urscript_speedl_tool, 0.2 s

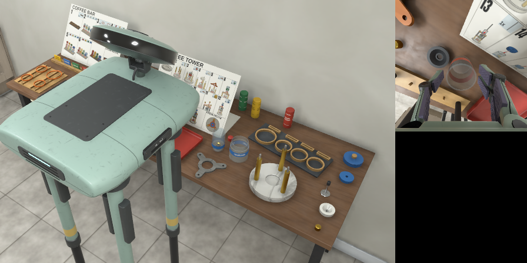R -226 1179 1515, 1 100 -1, 100 -1 -6, 74. Base. Camera 1253, 1 66 75, 100 -2 0

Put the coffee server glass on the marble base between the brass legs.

speedl(in_tool([0.003, 0.000, 0.010, 0.00, 0.00, 0.00]), a=5)
rq_move(147)
set_base([0.000, 0.000, 0.00])
